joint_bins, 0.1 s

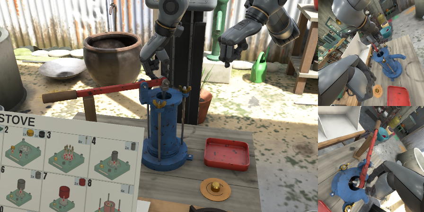R joints 100 37 -101 106 100 -82 162, 489 -13 297, -17 30 -94, 14 -94 -33, 3, tips 17 33 124, 25 60 125, 6 44 75, -13 40 67. L joints 10 39 -4 132 63 -91 -15, 476 191 345, 1 1 -100, -55 84 0, 0, tips 25 -43 81, 23 -47 124, 6 -44 75, -13 -40 67. Torso joints 674. Base. Camera 1312 126 685, -85 -15 -51, -17 98 0

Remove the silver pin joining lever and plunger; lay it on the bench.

128 128 128 128 128 128 128 0 128 132 126 127 124 126 128 128 128 128 128 128 128 128 128 128 128 128 128 0 128 128 128 128 128 128 128 128 128 128 128 128 128 128 128 128
